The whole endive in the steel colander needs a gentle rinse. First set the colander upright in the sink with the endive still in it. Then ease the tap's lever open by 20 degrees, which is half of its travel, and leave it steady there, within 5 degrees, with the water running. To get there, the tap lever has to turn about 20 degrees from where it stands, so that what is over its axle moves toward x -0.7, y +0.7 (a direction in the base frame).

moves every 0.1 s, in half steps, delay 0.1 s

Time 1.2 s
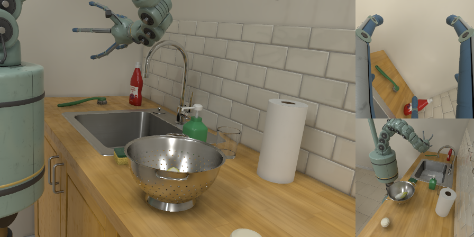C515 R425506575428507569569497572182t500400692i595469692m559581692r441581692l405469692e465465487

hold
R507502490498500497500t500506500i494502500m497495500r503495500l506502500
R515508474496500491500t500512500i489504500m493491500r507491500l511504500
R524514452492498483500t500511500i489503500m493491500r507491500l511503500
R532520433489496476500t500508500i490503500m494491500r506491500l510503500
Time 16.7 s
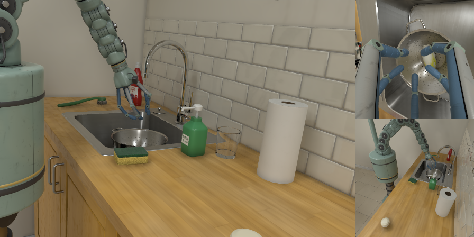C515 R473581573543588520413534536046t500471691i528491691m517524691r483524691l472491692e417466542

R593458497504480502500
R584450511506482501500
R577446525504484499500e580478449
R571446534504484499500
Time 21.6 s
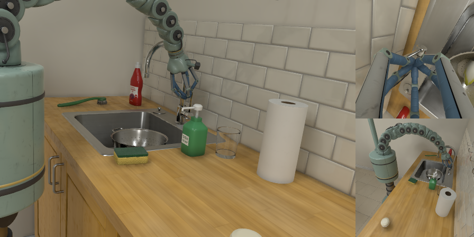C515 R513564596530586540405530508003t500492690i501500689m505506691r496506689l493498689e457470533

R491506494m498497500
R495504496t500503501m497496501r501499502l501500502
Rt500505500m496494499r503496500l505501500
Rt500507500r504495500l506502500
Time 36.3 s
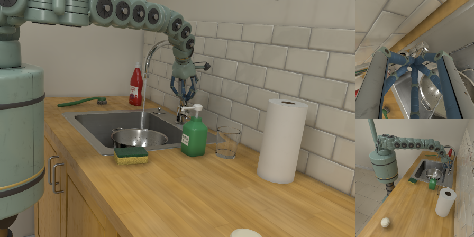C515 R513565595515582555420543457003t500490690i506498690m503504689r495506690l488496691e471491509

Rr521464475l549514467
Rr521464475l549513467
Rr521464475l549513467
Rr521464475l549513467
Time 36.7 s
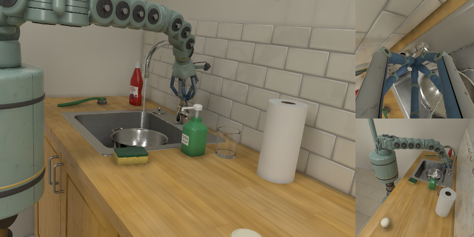C515 R513565595515582555420543457003t500490690i506498690m503504689r495506690l488496691e471491509

Rr521464475l549513467
Rr521464475l549513467
Rr521464475l549513467
Rr521464475l549513467
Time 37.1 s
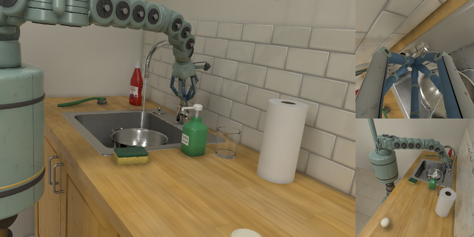C515 R513565595515582555420543457003t500490690i506498690m503504689r495506690l488496691e471491509

Rr521464475l549513467
Rr521464475l549513467
Rr521464475l549513467
Rr521464475l549513467
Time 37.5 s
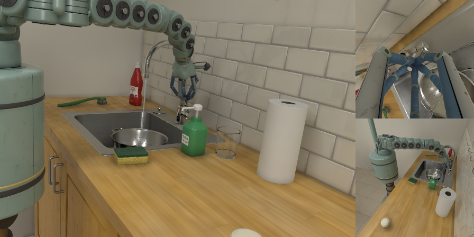C515 R513565595515582555420543457003t500490690i506498690m503504689r495506690l488496691e471491509

Rr521464475l549513467
Rr521464475l549513466
Rr521464475l550513466
Rt499529485r520464475l549513467
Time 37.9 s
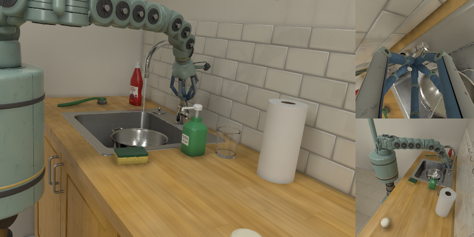C515 R513565595515582555420543457003t500490690i506498690m503504689r495506690l488496691e471491509

Rt499529485r520464475l549513467
Rr520464476l549513467
Rr520464476l549513467
Rt499529485r520464475l550513466
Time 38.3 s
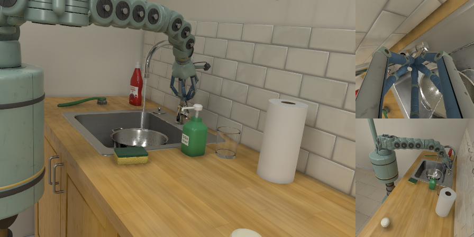C515 R513565595515582555420543457003t500490690i506498690m503504689r495506690l488496691e471491510

Rt499529485r520464475l550513466
Rt499529485r520464475l550513466
Rt499529485r520464475l550513466
Rt499529485r520464475l550513466
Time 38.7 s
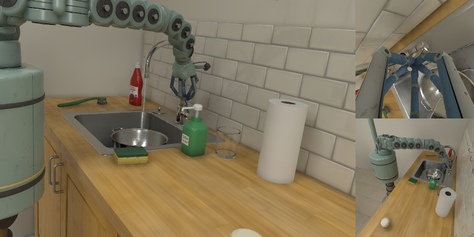C515 R513565595515582555420543457003t500490690i506498690m503504689r495506690l488496691e471491510

Rt499529485r520464475l550513466
Rt499529485r520464475l550513466
Rt499529485r520464475l550513466
Rt499529485r520464475l550513466
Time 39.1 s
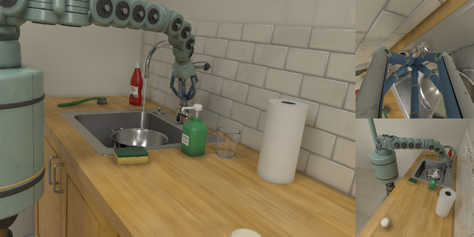C515 R513565595515582555420543457003t500490690i506498690m503504689r495506690l488496691e471491510

Rt499529485r520464475l550513466
Rt499529485r520464475l550513466
Rt499529485r520464475l550513466
Rt499529485r520464475l550513466
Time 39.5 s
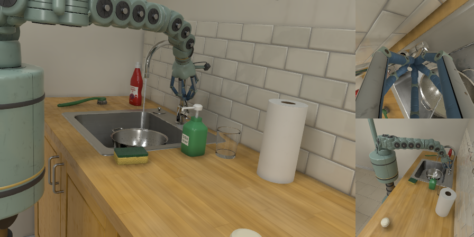C515 R513565595515582555420543457003t500490690i506498690m503504689r495506690l488496691e471491510

Rr520464476l550513466
Rr520464476l550513466
Rr520464476l550513466
Rr520464476l550513466
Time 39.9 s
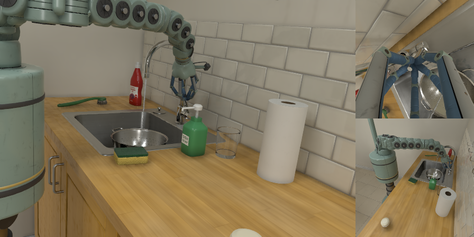C515 R513565595515582555420543457003t500490690i506498690m503504689r495506690l488496691e471491510

Rr520463476l550513466
Rr520463476l550513466
Rr520463476l550513466
Rr520463475l550513465
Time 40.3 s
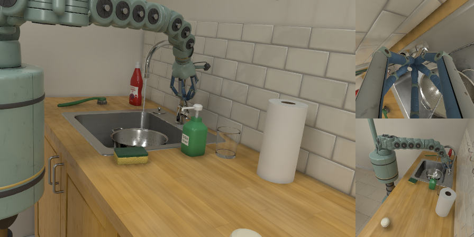C515 R513565595515582555420543457003t500490690i506498690m503504689r495506690l488496691e471491510

Rr520463475l550513465
Rr520463475l550513465
Rr520463475l550513465
Rr520463475l550513465
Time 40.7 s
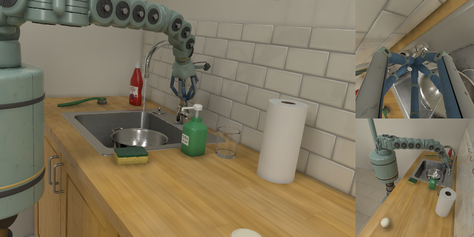C515 R513565595515582555420543457003t500490690i506498690m503504689r495506690l488496691e471491510

Rr520463475l550513465
Ri457515472r519463475l551512465
Rr520463475l551513465
Rt499528486i457515472r519463475l551512465
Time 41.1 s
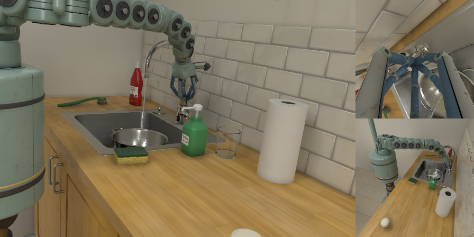C515 R513565595515582555420543457003t500490690i506498690m503504689r495506690l488496691e471490510

Rt499528486i457515472r519463476l551512466
Rt499528486i457515472r519463476l551512466
Rr519463475l551512465
Rr519463475l551512465
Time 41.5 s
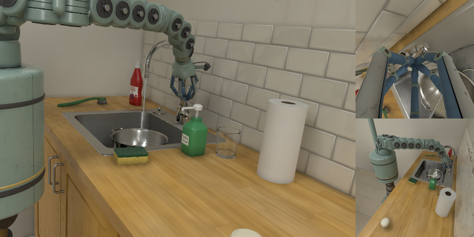C515 R513565595515582555420543457003t500490690i506498690m503504689r495506690l488496691e471490510

Rt500519491i471510483m483477484r513475485l536509480
R500498500t500505498i493503497m496494497r503494497l509502496
R500496500t500499500i501500500m500501500r500501500l499500500
R500494500t500499500i501500500r499501500l499500500
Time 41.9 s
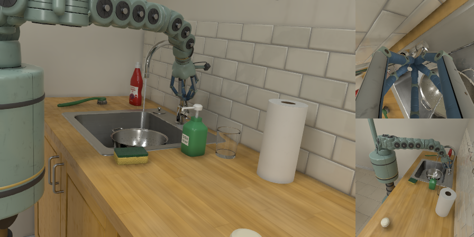C515 R513565595514582555420543457004t500489690i506498690m504505690r495507691l487496691e471491510

R499490498t500498500i501500500m500501500r499501500l499500500
R495480496i501500499m500501499r499501499l498499499
R492468493501502502500t500493500i508497500m505507500r495507500l494498500
R484452489501510504500t500487501i515495500m509512500r490513500l489496500
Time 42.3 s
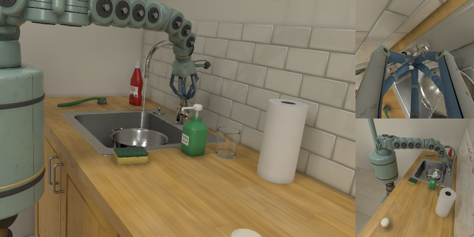C515 R512563594514582555420543457010t500487690i509497691m505507690r493510691l485495691e471489509

R482444483500520507500t500482501i519494501m512517501r488516500l485495500
R483450478500528507500t500481501i519494501m512517501r489515501l484495500
R487460477500532510500i514496500m509512501r493510500e465438497
R492464476501534512500t500494500l494498500e461432505
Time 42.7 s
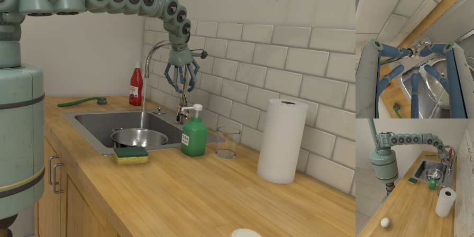C515 R509552591518582554414540468051t500467691i529491692m518525691r481526691l469490691e465479506

R496466475501534512500t500499500i503499500e460434510
R499468473501534512500m501501500e459438516
R501466474500534510500e454440522
R499460476500532510500e457440525
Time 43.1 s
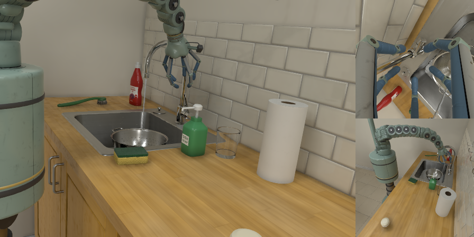C515 R508546585524583550406532492064t500461691i537488691m522531691r477531691l463488691e457466507

R495460474500528510500e457444523
R496462478499518506500e463452518
R495470484498510501500e471464515
R496484491e483480511
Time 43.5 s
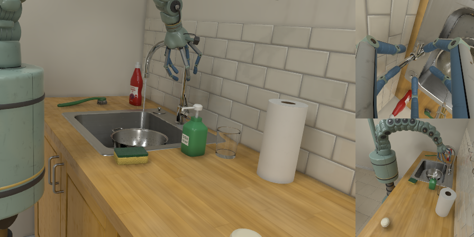C515 R508537580528584545404527511065t500461691i537488692m523531691r477531691l463488691e448455511

hold
hold
hold
hold
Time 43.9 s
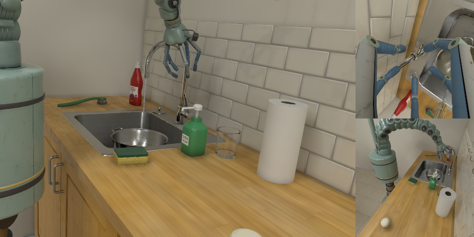C515 R508535579529585544404527512065t500461691i537488692m523531691r477531691l463488691e446452512

hold
hold
hold
R500498500
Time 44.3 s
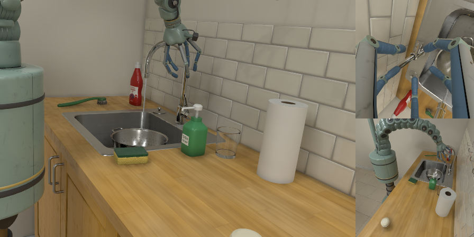C515 R508535579529585544404527512065t500461691i537488692m523531691r477531691l463488691e446452513

hold
R500500500
hold
hold
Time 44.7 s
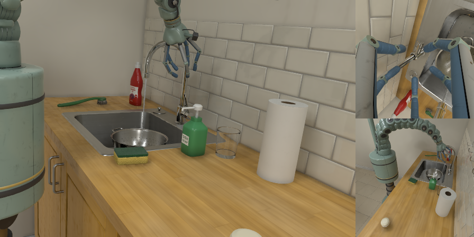C515 R508535579529585544404527512065t500461691i537488692m523531691r477531691l463488691e446452513

hold
hold
hold
hold
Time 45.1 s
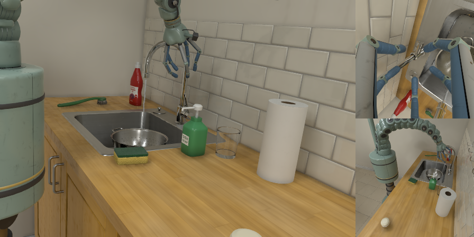C515 R508535579529585544404527512065t500461691i537488692m523531691r477531691l463488691e446452513

hold
hold
hold
hold
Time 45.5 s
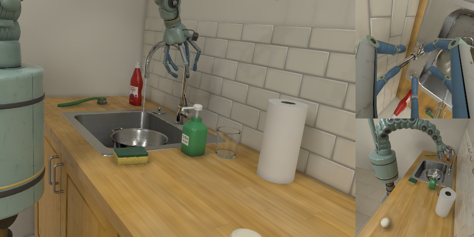C515 R508535579529585544404527512065t500461691i537488692m523531691r477531691l463488691e446452513

hold
hold
hold
hold
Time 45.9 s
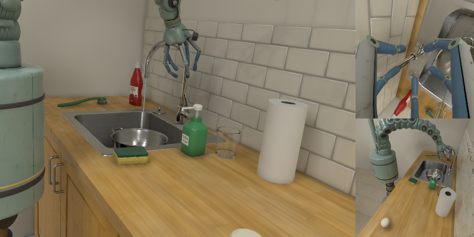C515 R508535579529585544404527512065t500461691i537488692m523531691r477531691l463488691e446452513

hold
hold
hold
hold
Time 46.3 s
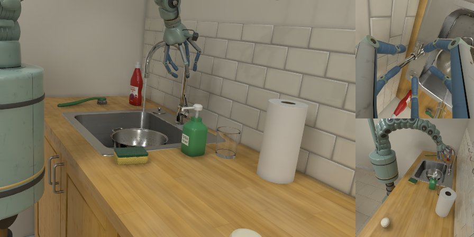C515 R508535579529585544404527512065t500461691i537488692m523531691r477531691l463488691e446452513

done
